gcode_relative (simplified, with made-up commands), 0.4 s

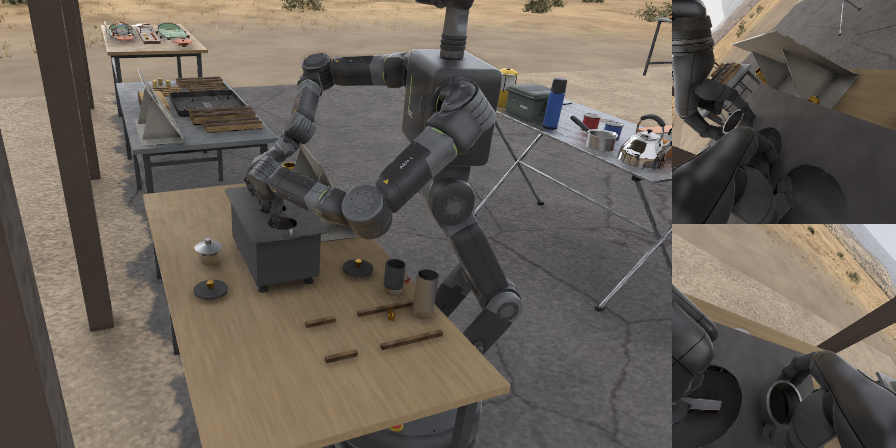R 475 -121 201, -2 -3 -100, 98 -17 -1, 47, tips 16 16 124, 25 78 125, 7 79 125, -10 43 56, -22 42 51. L 443 15 162, -1 -4 -100, 11 99 -4, 0, tips 19 -42 107, 19 -51 108, 7 -45 63, -10 -43 56, -22 -42 51. Base. Camera 484 1430 883, -13 -88 -45, -99 12 4

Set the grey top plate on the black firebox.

T1 G91 G1 X0.1 Y0.7 Z-2.3 A0.0 B0.0 C0.0 S33.4
T1 M100 (thumb) -2.6 -33.3 13.8
T1 M100 (index) 1.8 17.4 5.5
T1 M100 (middle) 0.2 17.5 6.9
T2 G91 G1 X-0.3 Y0.6 Z-3.9
T2 M100 (thumb) -1.6 10.4 8.6
T2 M100 (index) -2.4 -10.4 6.9
T2 M100 (middle) 0.0 -0.4 2.0
T2 M100 (ring) 0.1 0.8 1.7
